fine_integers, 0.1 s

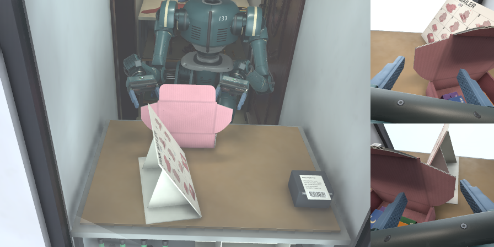R 696 -193 1001, 80 47 -38, 54 -84 10, 92. L 649 105 1001, 91 -26 -34, -27 -96 1, 92. Base. Camera 1918 48 1769, -82 -7 -57, -11 99 4
69643,-19271,100071,-23059,-7659,-15924,9245,64869,10506,100126,24185,-3311,17030,9172,0,0,0

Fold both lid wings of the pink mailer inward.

69536,-19389,99639,-22650,-6478,-15672,9245,64866,10496,100143,24182,-3313,17034,9172,13,8,0
